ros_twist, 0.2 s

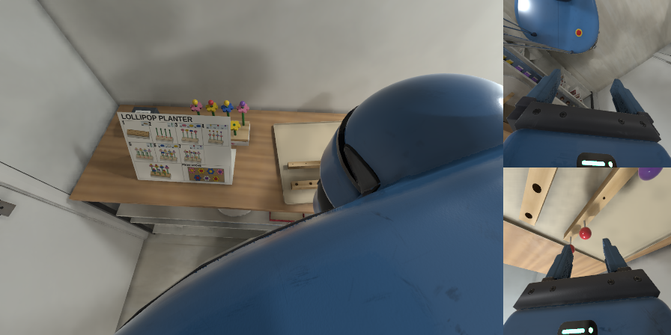R 192 -712 115, 10 -32 -94, 95 30 0, 56. L 137 215 44, 0 0 -100, 0 100 0, 94. Base. Camera 85 -38 794, 41 -29 -87, -58 -82 0

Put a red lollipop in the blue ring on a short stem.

right_twist: {linear: {x: -0.002, y: 0.013, z: -0.087}, angular: {x: 0.00, y: 0.00, z: 0.00}}
right_gripper: {position: 0.040}
left_twist: {linear: {x: 0.000, y: 0.000, z: 0.000}, angular: {x: 0.00, y: 0.00, z: 0.00}}
left_gripper: {position: 0.094}
cmd_vel: {linear: {x: 0.000, y: 0.000}, angular: {z: 0.00}}
